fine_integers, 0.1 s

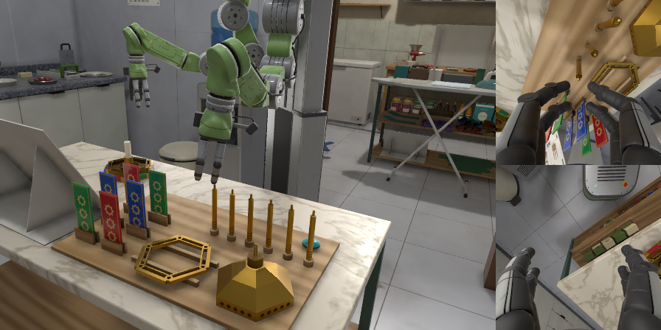R 451 -284 1001, 0 0 -100, 0 100 0, 126, tips 18 -74 147, 18 74 147, -18 74 147, -18 -74 147. L 448 529 990, 16 -7 -98, 41 91 0, 25, tips 18 21 147, 18 -20 146, -18 -20 147, -18 20 146. Base. Camera 716 1288 1315, -41 -84 -35, -90 43 3
45123,-28376,100097,-3,-31400,7,12610,1843,-7383,14667,1842,7365,14673,-1842,7366,14673,-1842,-7365,14673,44832,52856,99036,6149,29044,-522,2517,1810,2085,14678,1842,-2032,14641,-1842,-2024,14658,-1842,2014,14646,0,0,0

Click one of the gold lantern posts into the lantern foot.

45132,-28374,100119,-3,-31402,1,12610,1843,-7381,14669,1842,7362,14675,-1842,7362,14675,-1842,-7362,14675,44833,52856,98728,6151,29044,-537,2499,1810,2090,14676,1842,-2021,14614,-1842,-1960,14587,-1842,1993,14570,-12,-2,0
